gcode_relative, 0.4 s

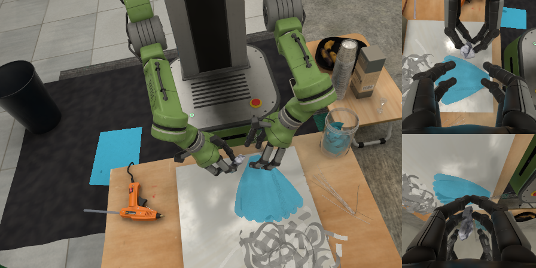R 500 -29 134, 0 47 -88, -100 0 0, 0, tips 18 -3 148, 18 9 148, -18 12 146, -18 -13 146. L 504 53 167, 0 -53 -85, -100 0 0, 50, tips 18 33 147, 18 -33 147, -18 -33 147, -18 33 147. Camera 985 -40 949, -60 -5 -80, 12 98 -15

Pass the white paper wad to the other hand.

T1 G91 G1 X0.0 Y0.0 Z0.0 A0.0 B0.0 C0.0 S0.4
T2 G91 G1 X1.5 Y-26.7 Z-10.8 A0.0 B0.0 C0.0 S50.3
